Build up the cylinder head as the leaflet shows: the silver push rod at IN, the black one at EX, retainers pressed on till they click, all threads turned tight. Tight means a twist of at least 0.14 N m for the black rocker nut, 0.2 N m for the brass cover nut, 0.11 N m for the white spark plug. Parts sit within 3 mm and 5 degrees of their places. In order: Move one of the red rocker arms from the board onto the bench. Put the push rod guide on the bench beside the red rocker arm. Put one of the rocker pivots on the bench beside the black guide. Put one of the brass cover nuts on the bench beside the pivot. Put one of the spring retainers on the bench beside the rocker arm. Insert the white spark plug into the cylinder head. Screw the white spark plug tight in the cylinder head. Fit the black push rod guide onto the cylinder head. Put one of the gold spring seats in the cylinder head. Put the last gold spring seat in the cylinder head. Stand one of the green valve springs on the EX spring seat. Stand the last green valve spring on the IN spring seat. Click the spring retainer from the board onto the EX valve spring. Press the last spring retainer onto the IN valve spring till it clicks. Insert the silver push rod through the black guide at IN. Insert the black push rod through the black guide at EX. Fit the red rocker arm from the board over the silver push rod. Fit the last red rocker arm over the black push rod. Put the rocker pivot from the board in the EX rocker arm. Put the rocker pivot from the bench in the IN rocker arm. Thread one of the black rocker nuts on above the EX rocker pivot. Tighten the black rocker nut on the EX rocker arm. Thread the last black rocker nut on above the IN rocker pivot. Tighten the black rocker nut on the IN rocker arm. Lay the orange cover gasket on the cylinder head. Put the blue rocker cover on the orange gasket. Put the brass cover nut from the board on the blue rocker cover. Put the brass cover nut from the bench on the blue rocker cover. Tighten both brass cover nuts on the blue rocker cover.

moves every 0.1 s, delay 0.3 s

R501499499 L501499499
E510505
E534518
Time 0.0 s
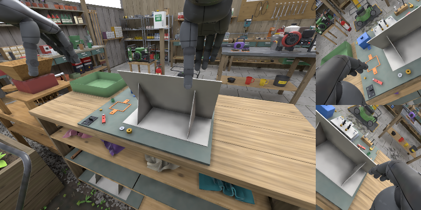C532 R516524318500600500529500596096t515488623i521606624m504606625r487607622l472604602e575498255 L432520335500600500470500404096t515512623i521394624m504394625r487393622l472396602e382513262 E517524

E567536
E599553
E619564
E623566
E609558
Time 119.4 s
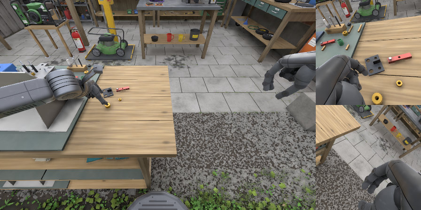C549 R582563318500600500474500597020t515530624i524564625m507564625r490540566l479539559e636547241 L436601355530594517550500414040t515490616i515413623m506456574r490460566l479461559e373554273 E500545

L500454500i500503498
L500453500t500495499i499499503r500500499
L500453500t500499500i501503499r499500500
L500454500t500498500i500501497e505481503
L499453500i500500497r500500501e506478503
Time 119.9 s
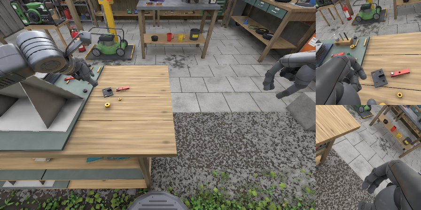C549 R582562318500600500474500597020t515530624i524564625m507564625r490540566l479539559e636547241 L436577354530594517550500414024t516479606i516423611m506456574r490460566l479461559e374545274 E500545

L500453500i500503499
L499456498t500501500i501504499
L499458497t500498499i501507498m500500498r500500497l500500498
L496467490500499501500t500501500i500501500m500500501r500500499l500500501
L492482478499498501500t500497500i500502500m501500500l500500499
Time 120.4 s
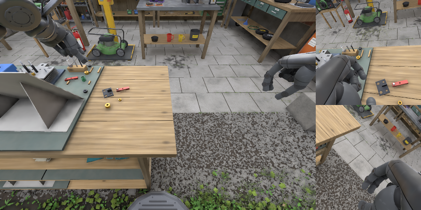C549 R582563318500600499474500597020t515530624i524564625m507564625r490540566l479539559e636547241 L436553354530594517550500414020t516478606i517428607m506456574r490460566l479461559e377536276 E500545

L487497465499497502500t501500500i500499501m500500501r500500502l500500501
L483511455498496502500r500500501
L481519449498495503500t500501500e479510466
L480522447498495503500e480511462
L481522447498495503500
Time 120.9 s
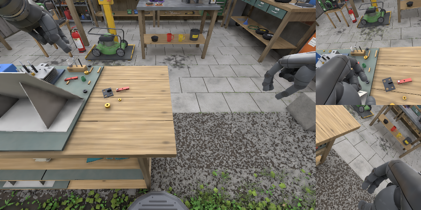C549 R582563318500600500474500597020t515530624i524564625m507564625r490540566l479539559e636547241 L431546341526595517554500416018t517476606i517430607m506456574r490460566l478461559e373535269 E500545

L481523448497495503500
L477523453497495503500
L470523462497495502500
L461524474496495502500
L453524488496495502500
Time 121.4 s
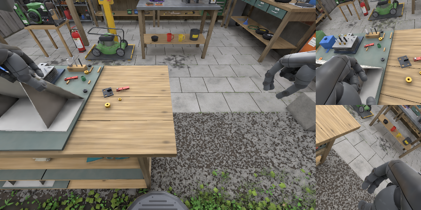C549 R582562318500600500474500597020t515530624i524564625m507564625r490540566l479539559e636547241 L420558314520597516562501421019t517477606i517430607m506456574r490460566l478461560e364543249 E500545

L447524497497495503500
L445522501497495503500
L444522502497495503500
Re500499500 L444523503497494503500e504513472
L443523503498494503500
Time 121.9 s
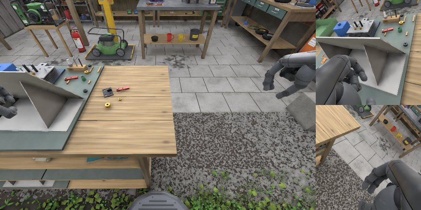C549 R582562318500600500474500597020t515530624i524564625m507564625r490540566l479539559e636547242 L395570307515598512569499427019t517477606i517430607m506456574r490460566l478461560e362555225 E500545

L443523503498495502500
L444523503497495503500
L444522503498494503500
L444522503498494503500e502501496
L444523503498495503500e501501501
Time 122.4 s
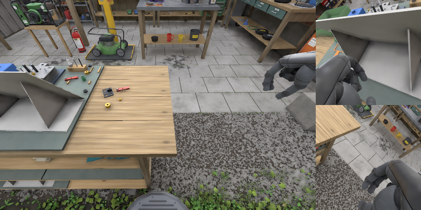C549 R582562318500600500474500597020t515530624i524564625m507564625r490540566l479539559e636547242 L368582307510599509575498434019t517477606i517430607m506456574r490460566l478461560e363559214 E500545

L444523504498495503500e500501506
L444522504498495503500
L444522504497494503500
L445522504497494503500
L447523504498495503500
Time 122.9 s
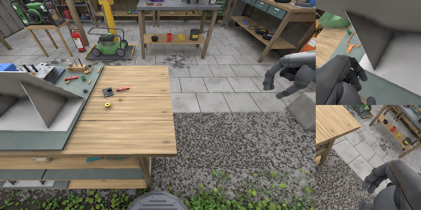C549 R582562318500600500474500597020t515530624i524564625m507564625r490540566l479539559e636547242 L338594308505600505581498441019t517477606i517430607m506456574r490460566l478461560e364559213 E500545

L452523504499496503500
L463522504499497502500
L477520504499497502500
L489517504
L497511503
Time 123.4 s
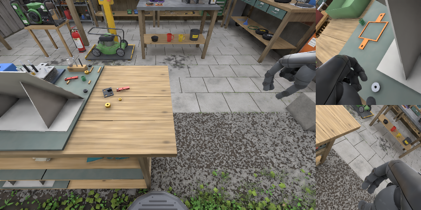C549 R582562318500600500474500597020t515530624i524564625m507564625r490540566l479539559e636547241 L308608308501600500586499449019t517477606i517430607m506456574r490460566l478461560e362555223 E500545

L500505502
L501501501
hold
hold
hold
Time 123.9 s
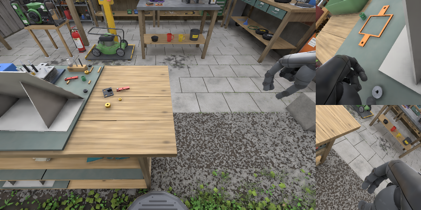C549 R582562318500600500474500597020t515530624i524564625m507564625r490540566l479539559e636547241 L305614308500600500587500450019t517477606i517430607m506456574r490460566l478461560e362555226 E500545

hold
hold
L502498502
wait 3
L502504501
L502509500
L502514500
L501516501
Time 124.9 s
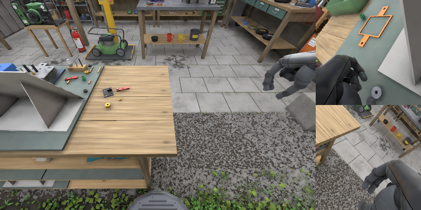C549 R582562318500600500474500597020t515530624i524564625m507564625r490540566l479539559e636547241 L305614309500600500587500450019t517477606i517430607m506456574r490460566l478461560e362555227 E500545

L501513501
L501508501
hold
hold
Lt500498500i500502501
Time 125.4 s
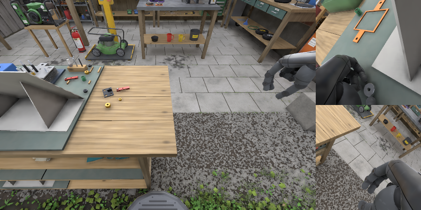C549 R582562318500600500474500597020t515530624i524564625m507564625r490540566l479539559e636547241 L306621309500600500587500450019t517477606i517430607m506456574r490460566l478461560e362555228 E500545

Lt500495500i500504501
hold
Lt501497500i501505500
Lt501498500i501505500
Li500505500
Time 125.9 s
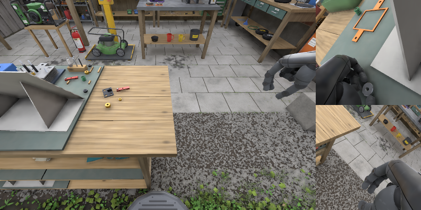C549 R582562318500600500474500597020t515530624i524564625m507564625r490540566l479539559e636547241 L306621309500600500587500450015t517474606i517432607m506456574r490460566l478461560e362555228 E500545

Lt500502500i499500500
Lt500496498i501504498m500500499r500500499l500500499
Lt501490496i502509496m500500497r500500497l501500497
L500500500t501486494i502513494
Lm500500497r500500497l501499497
